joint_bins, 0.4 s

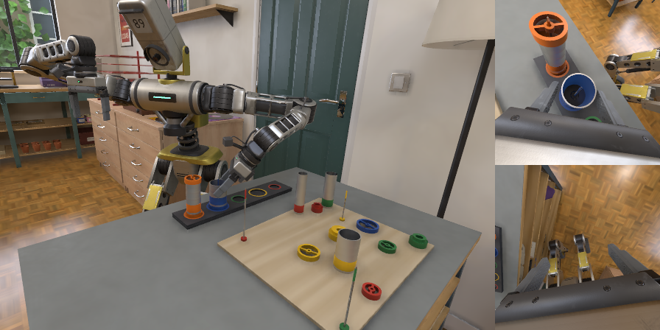R joints 118 44 -86 123 -61 98 -99, 311 -139 264, 0 0 -100, 0 -100 0, 110. L joints 104 106 -118 122 -64 59 -68, 306 314 76, 20 -62 -76, -95 -30 0, 70. Torso joints 311. Base. Camera 1043 619 427, -91 -27 -32, -30 95 4

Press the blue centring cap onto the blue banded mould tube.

128 128 128 128 128 128 128 255 129 130 135 130 129 134 133 162 128 128 128 128
